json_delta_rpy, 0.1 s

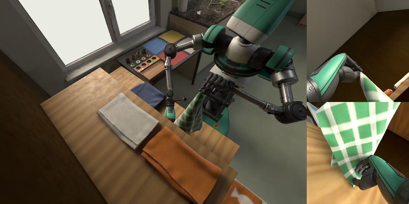R 619 -87 35, 32 29 -90, 69 58 43, 20, tips 15 29 124, 21 65 125, 4 65 126, -12 65 121, -28 68 109. L 592 28 488, 100 -7 0, 2 22 -98, 0, tips 13 -49 122, 22 -52 126, 2 -50 128, -12 -47 122, -28 -49 109. Base. Camera 994 158 949, -39 -43 -81, -69 72 -6

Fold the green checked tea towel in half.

{}
